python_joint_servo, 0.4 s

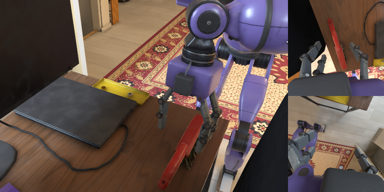R joints 125 147 -58 139 -51 106 -152, 254 -377 284, 0 0 -100, 0 -100 0, 128. L joints 128 50 -81 88 -89 84 -117, 674 -9 146, 18 -1 -98, -7 -100 0, 90. Torso joints 312. Camera 1120 118 575, -72 -36 -59, -46 89 1
right.servo_j([2.182, 2.560, -1.016, 2.423, -0.887, 1.848, -2.650])
right.gripper.move(0.128)
left.servo_j([2.230, 0.866, -1.406, 1.534, -1.562, 1.470, -2.050])
left.gripper.move(0.090)
torso.move(0.312)

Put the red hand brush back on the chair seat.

right.servo_j([2.181, 2.560, -1.018, 2.424, -0.889, 1.846, -2.650])
left.servo_j([2.267, 0.944, -1.366, 1.771, -1.520, 1.525, -1.882])
